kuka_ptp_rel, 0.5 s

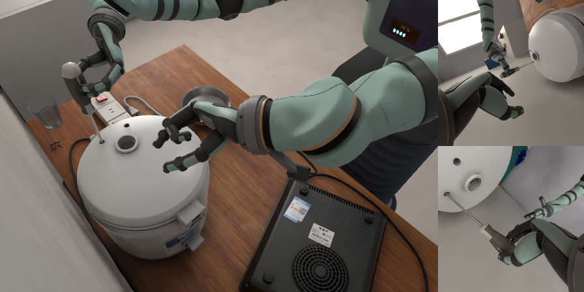R joints 66 44 -10 53 129 -66 -130, 741 -271 394, 97 24 -8, -24 97 -2, 23, tips 13 20 104, 20 56 106, 5 55 105. L joints 127 24 -137 47 36 37 18, 723 -47 427, 85 -25 -47, 28 96 0, 15, tips 13 -20 104, 13 -59 105, 5 -37 62. Torso joints 243. Camera 834 185 778, -39 -45 -80, -76 65 1

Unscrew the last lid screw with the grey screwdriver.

R: PTP_REL {A1 -2.92, A2 3.98, A3 -6.44, A4 13.33, A5 -16.52, A6 18.23, A7 14.28}
R: GRIP(8.5)
L: PTP_REL {A1 0.36, A2 0.47, A3 0.30, A4 1.01, A5 0.24, A6 -0.53, A7 -0.35}
L: GRIP(15.1)
